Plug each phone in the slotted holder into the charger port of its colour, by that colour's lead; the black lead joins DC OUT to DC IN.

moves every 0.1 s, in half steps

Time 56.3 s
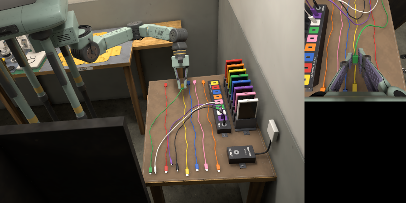C541 R511703504497581442400499505015e452670606

R583484445462498500500
R581486445462500500500
R583484445462500500500
R583486445464498502500
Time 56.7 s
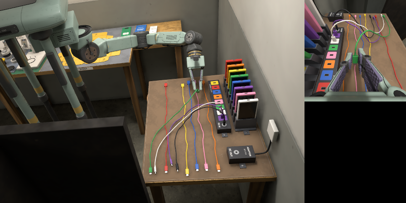C541 R528699493496563422400500505015e459680595

R579488448464498502500
R575492448462498500500
R569498451462498500500
R558510456464500500500
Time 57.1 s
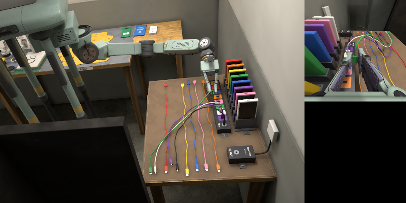C541 R543698482495540408400500505015e466687580

R544522461466500502500
R529528471472498501500
R518528480482498500500
R509522489
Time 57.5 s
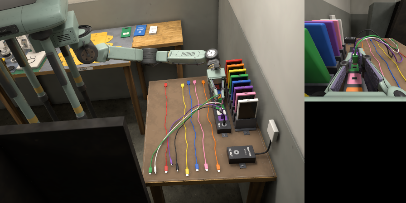C541 R549704477495523403400500505015e467694569

R505516493498500500500
R502508496
hold
hold
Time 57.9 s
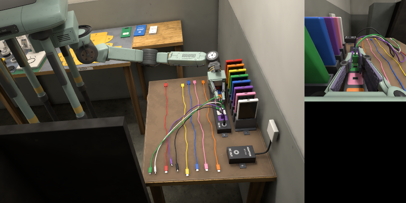C541 R550705476495523403400500505015e468695567

hold
hold
hold
hold
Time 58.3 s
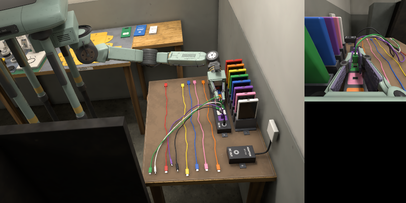C541 R549705476495523403400500505015e468695567

R500502502498500500500
R500504504
R500508504
R500508502
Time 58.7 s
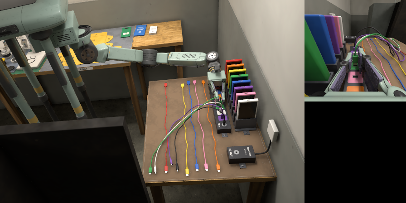C541 R550706477495522403400500505015e467695567

R498508500
R498508498
R500508500502500500500
R500510502506500499500
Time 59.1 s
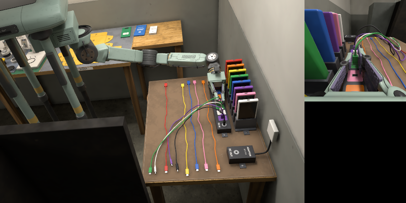C541 R549708477495523403400500505015e467696567

R500510502510500499500
R500512502512500499500
R502516502510500501500
R502520502
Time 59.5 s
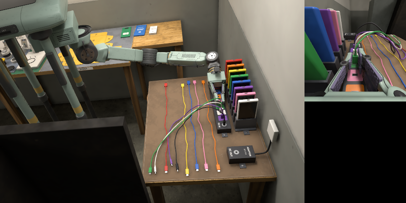C541 R549708477495527404400500505015e468694567

R502524502
R500526502
R500524502
hold
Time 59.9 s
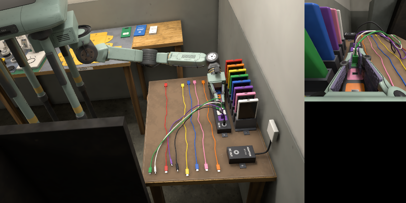C541 R549709477496526404400500505015e467695567

hold
R500512500506500501510
R500504500506500499506
R502492498
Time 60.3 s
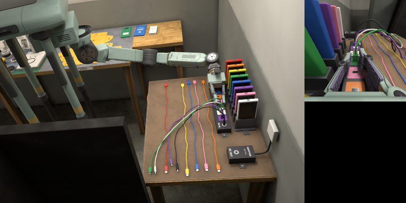C541 R549710477496528404400500505021e467695568

hold
R500498500
hold
hold
hold
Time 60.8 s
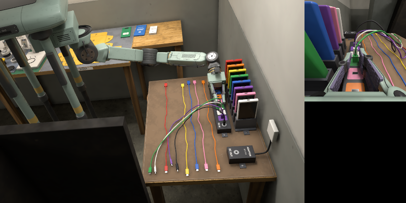C541 R549710477496529404400501505021e468694568

R497490526504500502500
R493480553512500501500
R487472570524500499500
R481476564534500498500
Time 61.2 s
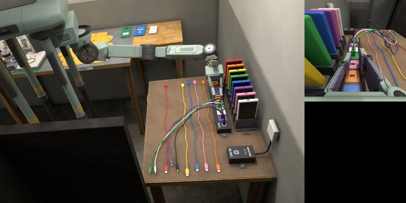C541 R547706487496540409400500504021e466691575

R478480559538500498500
R479486550538500498500
R479490546540500500500
R478490544540500500500
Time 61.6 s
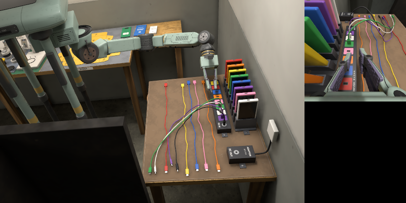C541 R543703498497564423400500504021e465680585

R480492544540500498500
R480494544540500498500
R480496544538500500500
R479496546538500500500
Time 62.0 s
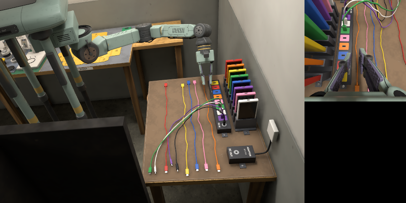C541 R539702508498583444400500503021e465667590

R479500548540500500500
R479502548540500500500
R477506549540500500500
R477508549538500500500
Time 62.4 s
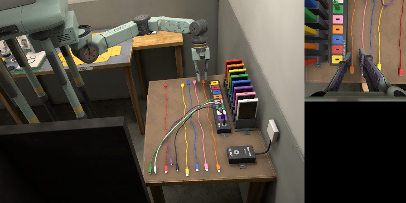C541 R534702518499596471400500503021e465656592

R477510551540500498500
R477512551540500498500
R477514551540500500500
R477514551538500500500
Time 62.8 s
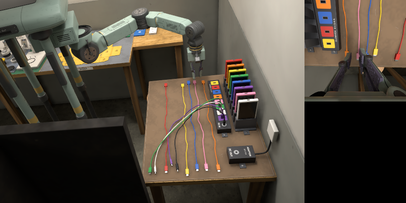C541 R529705529500600499400500503021e464647592

R480514544532500501500
R484512536526500499500
R490506521516500500500
hold
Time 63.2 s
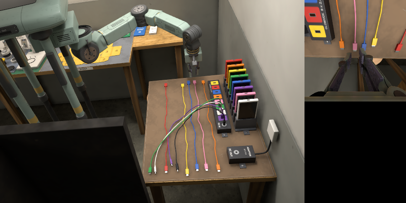C541 R526707535501599515400500503021e464643592

hold
hold
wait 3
R500520484500502500500
R501538470
